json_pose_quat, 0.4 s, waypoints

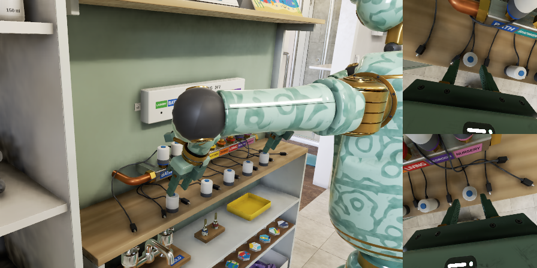R 497 -219 78, 42 1 -91, 1 -100 0, 47. L 494 298 79, 42 0 -91, 0 -100 0, 47. Base. Camera -116 923 515, 62 -73 -30, -75 -66 5
{"right": {"position": [0.497, -0.219, 0.078], "rotation": [0.002, -0.977, -0.004, -0.215], "gripper": 0.047}, "left": {"position": [0.494, 0.298, 0.079], "rotation": [0.000, 0.976, 0.002, 0.217], "gripper": 0.047}, "base": [0.000, 0.000, 0.000]}

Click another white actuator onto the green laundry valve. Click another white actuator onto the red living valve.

{"right": {"position": [0.499, -0.219, 0.074], "rotation": [0.002, -0.976, -0.004, -0.216]}, "left": {"position": [0.496, 0.298, 0.074], "rotation": [-0.001, 0.978, 0.002, 0.209]}, "base": [-0.001, 0.001, 0.000]}
